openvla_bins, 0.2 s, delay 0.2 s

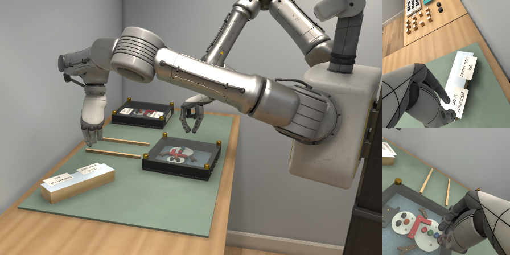R 0 5 1460, -6 94 35, -92 -19 34, 5, tips 17 40 134, 25 61 135, 7 62 136, -11 43 72. L -314 38 1246, -12 73 68, -10 -69 72, 4, tips 16 -35 134, 17 -65 135, 7 -47 80, -11 -43 71. Base. Camera 635, 6 -93 -35

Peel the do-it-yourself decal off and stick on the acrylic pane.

128 128 128 128 128 128 13 128 128 128 128 128 128 128 128 128 128 128 128 130 131 136 142 71 112 18 128 128 128 128 128 128 128 128 128 128 128 128 128 128 128
